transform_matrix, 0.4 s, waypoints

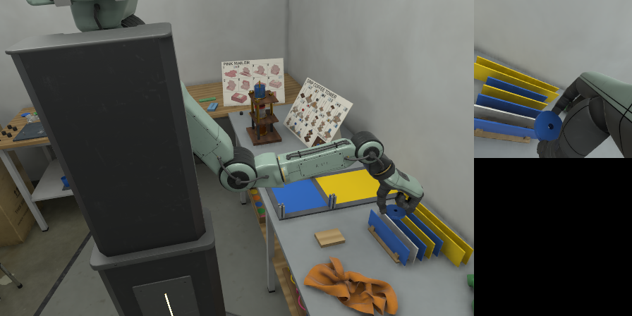R -25 -680 205, 0 0 -100, -30 -96 0, 31, tips 19 23 148, 19 91 150, 8 54 76, -13 52 67. Base. Camera -651 -126 885, 83 -11 -54, -18 -98 -7
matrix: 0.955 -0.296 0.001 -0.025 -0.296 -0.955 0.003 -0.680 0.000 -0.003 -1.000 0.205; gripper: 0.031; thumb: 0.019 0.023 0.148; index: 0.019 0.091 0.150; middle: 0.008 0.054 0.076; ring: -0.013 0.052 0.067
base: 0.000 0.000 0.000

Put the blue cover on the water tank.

matrix: 0.955 -0.296 0.000 -0.024 -0.296 -0.955 0.003 -0.680 -0.001 -0.003 -1.000 0.205; gripper: 0.015; thumb: 0.020 0.036 0.146; index: 0.021 0.079 0.148
base: 0.102 0.000 0.000
